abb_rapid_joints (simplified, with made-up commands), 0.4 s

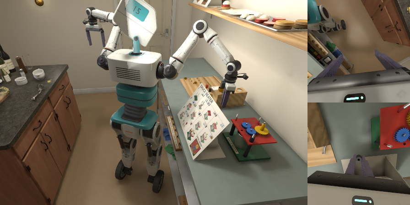R joints 148 22 86 114 43 56 -43, 76 -598 180, 1 1 -100, -98 -19 -1, 20. L joints 138 -9 93 86 43 97 101, 329 501 384, 0 0 -100, 0 100 0, 128. Torso joints 396. Base. Camera -961 -508 835, 77 29 -56, 35 -94 -1
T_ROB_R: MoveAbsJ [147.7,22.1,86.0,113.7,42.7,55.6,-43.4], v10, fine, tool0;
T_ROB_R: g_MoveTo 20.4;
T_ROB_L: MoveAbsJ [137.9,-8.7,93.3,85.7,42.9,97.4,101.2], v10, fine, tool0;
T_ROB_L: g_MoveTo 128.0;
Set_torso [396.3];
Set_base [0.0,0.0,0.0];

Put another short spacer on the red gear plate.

T_ROB_R: MoveAbsJ [153.4,31.4,73.7,99.3,38.7,64.0,-47.5], v300, fine, tool0;
T_ROB_R: g_MoveTo 0.0;
T_ROB_L: MoveAbsJ [137.8,-8.8,93.3,85.8,43.0,97.3,101.2], v10, fine, tool0;
